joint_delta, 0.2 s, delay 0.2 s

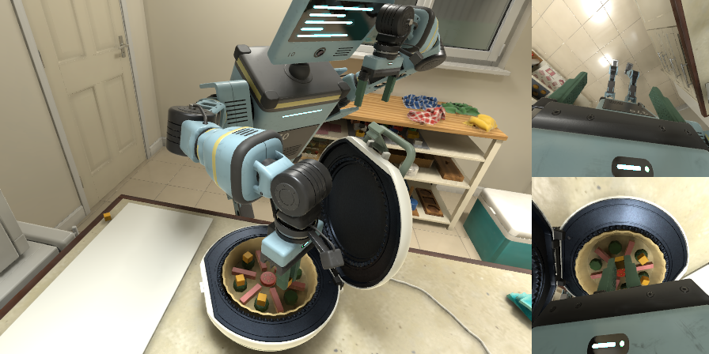R joints -44 139 74 59 -76 93 1, 631 -384 115, 1 0 -100, 27 -96 0, 15. L joints 158 29 -82 105 132 -105 84, 352 100 311, 0 0 -100, 0 -100 0, 110. Torso joints 392. Base. Camera 896 -635 571, -69 48 -55, 53 84 7

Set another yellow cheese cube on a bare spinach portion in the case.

R496525498477505496501499 L500501500501500500500500 B500500500
